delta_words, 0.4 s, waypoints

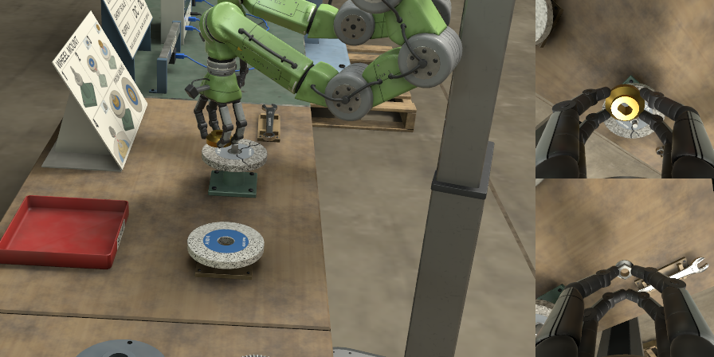R -56 754 1979, 0 100 0, 48 0 88, 14, tips 18 -14 146, 18 16 147, -18 7 143, -18 -4 143. L -64 741 1649, 0 100 1, -66 0 75, 39, tips 19 28 146, 18 -27 146, -18 -28 146, -18 29 146. Base. Camera 895, 3 45 89, 100 -6 0

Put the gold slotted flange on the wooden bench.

R up 1 tipaway 0 close 14t500515494i501475488m500488494r500513493 L left 48 down 16 near 82 tipaway 0 close 15t500485496i500522493m500524493r500476493 B500500500
